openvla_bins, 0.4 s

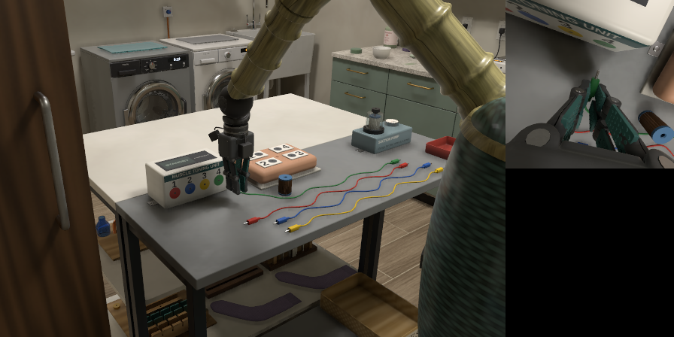R -43 43 1307, 0 91 41, 79 -25 57, 11. Base. Camera 1478, 0 -92 -40

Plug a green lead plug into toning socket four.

127 129 130 128 133 129 0 128 128 128
